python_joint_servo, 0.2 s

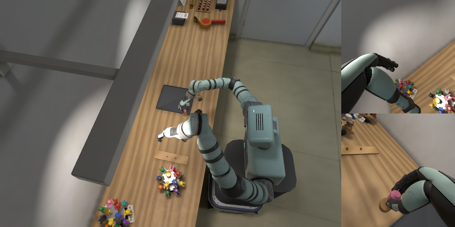R joints 22 67 -2 110 107 -82 33, 472 -320 141, -11 27 -96, 93 38 0, 15, tips 13 25 104, 18 52 105, 4 53 105. L joints 151 46 -82 49 149 -131 85, 486 111 641, 0 0 -100, -100 0 0, 81, tips 13 10 103, 18 -89 104, 3 -90 105. Torso joints 224. Base. Camera 405 470 1498, 11 -49 -87, -99 -11 -6
right.servo_j([0.378, 1.173, -0.027, 1.920, 1.869, -1.430, 0.576])
right.gripper.move(0.015)
right.move_thumb(0.013, 0.025, 0.104)
right.move_index(0.018, 0.052, 0.105)
right.move_middle(0.004, 0.053, 0.105)
left.servo_j([2.628, 0.795, -1.440, 0.856, 2.597, -2.279, 1.475])
left.gripper.move(0.081)
left.move_thumb(0.013, 0.010, 0.103)
left.move_index(0.018, -0.089, 0.104)
left.move_middle(0.003, -0.090, 0.105)
torso.move(0.224)
base.move(0.000, 0.000, 0.000)

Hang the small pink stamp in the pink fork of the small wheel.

right.servo_j([0.490, 1.160, -0.146, 2.041, 1.711, -1.423, 0.884])
right.gripper.move(0.001)
right.move_thumb(0.013, 0.035, 0.101)
right.move_index(0.017, 0.047, 0.103)
right.move_middle(0.004, 0.048, 0.103)
